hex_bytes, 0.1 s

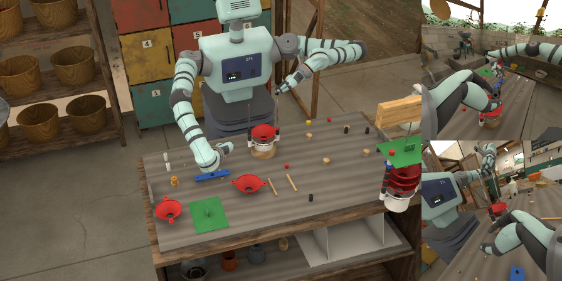R -44 1155 1447, -21 47 86, 97 0 24, 15, tips 12 20 104, 13 59 105, 5 36 62. L 195 1017 1609, -72 65 26, 34 0 94, 4, tips 13 -27 104, 13 -51 105, 5 -37 56. Base. Camera 1306, -5 62 79, 100 8 0

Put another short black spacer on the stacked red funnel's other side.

800800800800800800D1180080080080080080080080080083475F79D81E7FB7E1FFF800800800800800800800800800800800800
